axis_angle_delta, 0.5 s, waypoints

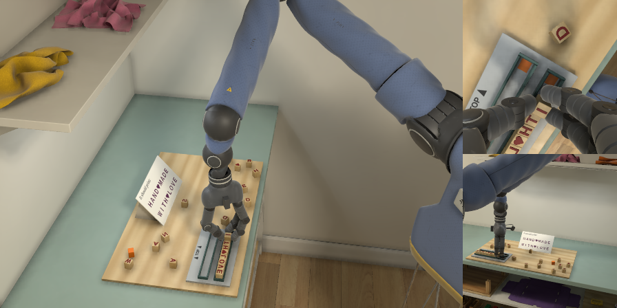R 523 -482 853, -7 4 -100, -99 14 8, 6, tips 0 -15 176, 15 10 176, -15 17 179. Base. Camera 1017 576 1920, -36 -74 -57, -90 43 1

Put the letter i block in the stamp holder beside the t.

position: 0.2 0.3 -0.7; rotation: 0.54 -0.78 -0.32 0.1; gripper: 0.0; thumb: 0.0 0.6 -0.2; index: 0.0 0.1 0.0; middle: 0.0 -1.0 -0.3
base: 0.0 0.0 0.0
